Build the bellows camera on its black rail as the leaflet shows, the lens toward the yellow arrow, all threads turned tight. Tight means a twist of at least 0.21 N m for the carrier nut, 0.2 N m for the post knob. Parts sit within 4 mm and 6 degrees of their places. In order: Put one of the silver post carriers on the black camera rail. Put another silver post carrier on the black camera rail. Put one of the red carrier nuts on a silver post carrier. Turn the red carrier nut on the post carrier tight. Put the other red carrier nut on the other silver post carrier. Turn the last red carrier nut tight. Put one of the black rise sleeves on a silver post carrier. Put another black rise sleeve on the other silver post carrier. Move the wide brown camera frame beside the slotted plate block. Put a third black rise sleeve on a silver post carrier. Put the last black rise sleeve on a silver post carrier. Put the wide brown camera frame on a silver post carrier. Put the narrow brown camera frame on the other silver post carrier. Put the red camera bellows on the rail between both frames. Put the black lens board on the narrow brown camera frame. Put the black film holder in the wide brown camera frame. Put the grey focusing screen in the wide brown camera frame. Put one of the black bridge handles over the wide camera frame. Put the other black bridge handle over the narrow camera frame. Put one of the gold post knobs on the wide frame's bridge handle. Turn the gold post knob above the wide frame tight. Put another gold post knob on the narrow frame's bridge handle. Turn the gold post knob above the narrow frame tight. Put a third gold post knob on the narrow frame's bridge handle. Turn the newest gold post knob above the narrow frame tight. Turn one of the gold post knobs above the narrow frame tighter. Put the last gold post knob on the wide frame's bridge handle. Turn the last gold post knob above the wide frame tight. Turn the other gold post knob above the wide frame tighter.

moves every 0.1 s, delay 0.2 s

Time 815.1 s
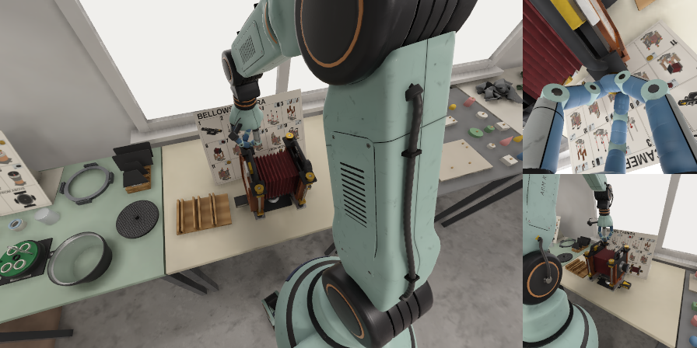C555 R489630370500600500437500578011t500491642i509491639m499518643e522518304

hold
R498500500500500500500
hold
hold
hold
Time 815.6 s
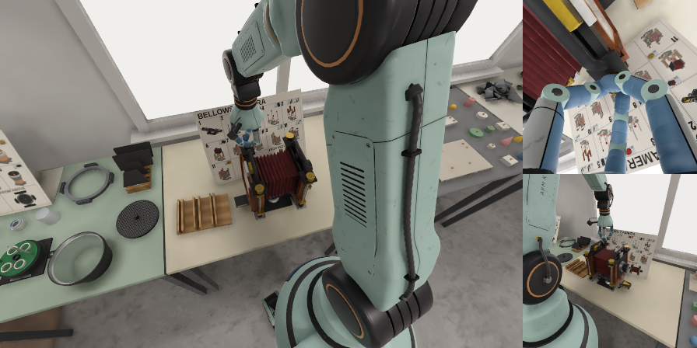C555 R490630370500600500438500578011t500491643i509492640m500518642e522518304

R500500500500500500500
hold
Ri476500485
hold
Rt500517489i479497485m518477481
R498501499500498501500t500512491i483499488m515478484
R496502498500496501500t500500498i496506498m503486494
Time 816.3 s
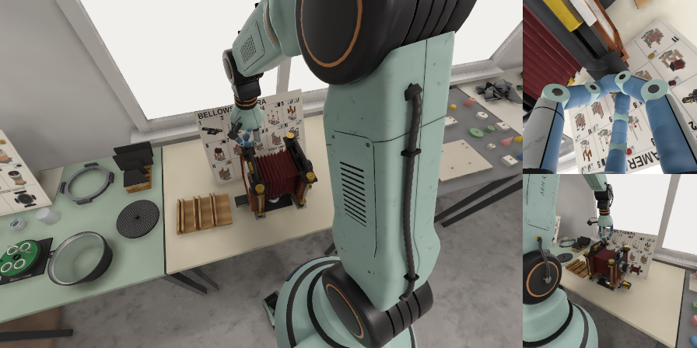C555 R490630370501600500438501578011t500491643i509492640m500518642e522518304

R496502498500495501500t500487503i511515505m488495502
R497502498500495500500t500485504i515517507m483499504
R499502497500495500500t500485505i511517507m482500505
R500502499500496500500t500493502i512512506m485497503
R500503500500493500500t500499500i511512506m494497501
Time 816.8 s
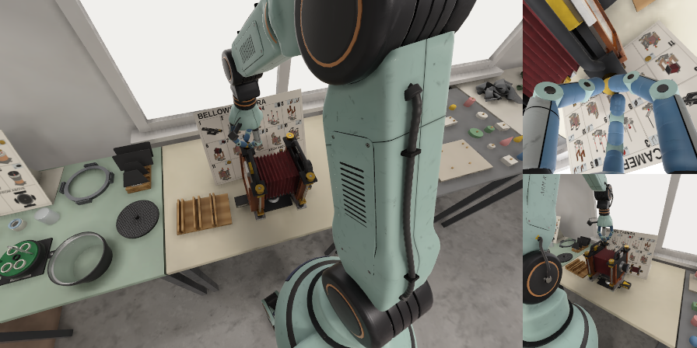C555 R489630370500600500433500574018t500481645i514501641m491514644e522518304

R499504501500488500500t500502500i510512507m499498500
R499504500500477500500i510512507
R499504500500465499500i511513507
R499504500500459499500i511511507
R499501501501457499500i499498499
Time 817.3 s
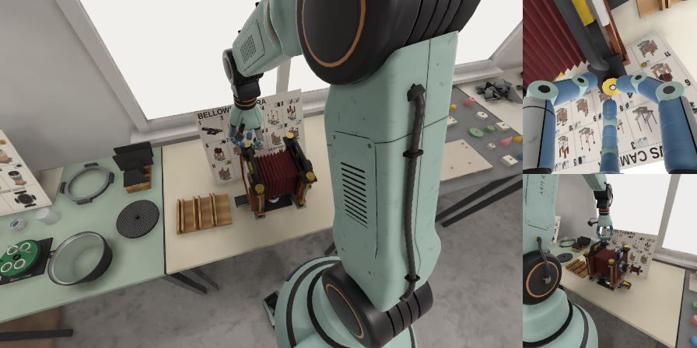C555 R489630369499600500415499552032t500476647i520513647m479512647e522518304

R500500500501457500500t500501500i496494497
R500500499500458500500i495493497
R500499500500470500500
hold
R500500500500498500500
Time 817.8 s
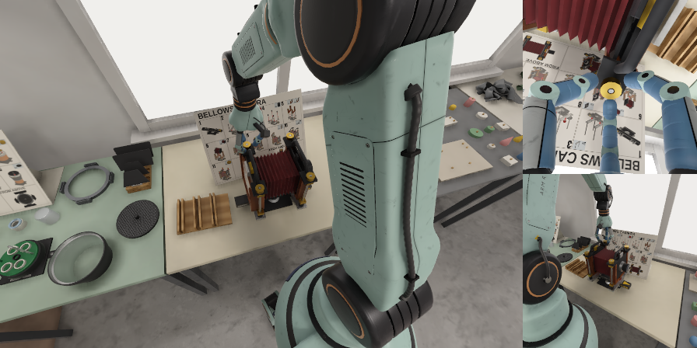C555 R488630369499600500402499481033t500477647i522513647m479512647e522518304

hold
Rt500502500i498499500m502499500
Rt500505500i496498500m504497500
Rt500505500i496498500
Rt500505500i496497500m504497500
Rt500505500i496497500m500500499
